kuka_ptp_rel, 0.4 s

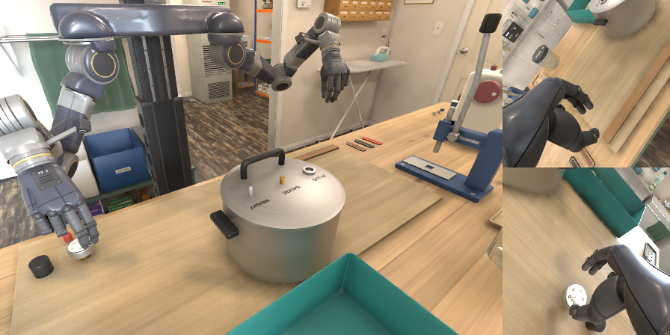R joints 68 38 -45 107 47 -94 -16, 462 -339 82, 1 1 -100, 97 26 1, 59, tips 15 10 125, 24 84 126, 6 84 125, -10 40 66, -21 39 60. L joints 94 69 -49 102 91 -99 -23, 361 432 206, -1 0 -100, -91 41 1, 31, tips 15 -24 124, 24 -70 126, 6 -70 126, -10 -40 66, -21 -39 60. Torso joints 589. Base. Camera 966 -279 450, -72 48 -50, 55 83 0

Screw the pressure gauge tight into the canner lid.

R: PTP_REL {A1 0.69, A2 -0.24, A3 0.20, A4 -0.85, A5 0.17, A6 0.08, A7 -1.54}
R: GRIP(59.8)
L: PTP_REL {A1 0.01, A2 0.01, A3 0.02, A4 0.08, A5 0.02, A6 -0.01, A7 0.07}
L: GRIP(31.7)
